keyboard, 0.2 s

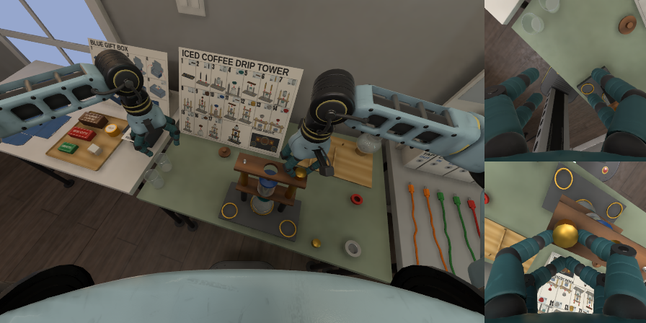R 147 431 254, 0 100 0, -98 0 -19, 22, tips 19 -19 130, 19 19 131, -19 5 126, -19 -5 126. L -238 445 340, 0 100 0, 87 0 50, 62, tips 19 39 131, 19 -39 131, -19 -39 131, -19 39 131. Base. Head 0 58. Camera 1496, 0 85 53, 100 0 0

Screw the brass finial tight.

R> e1 x15
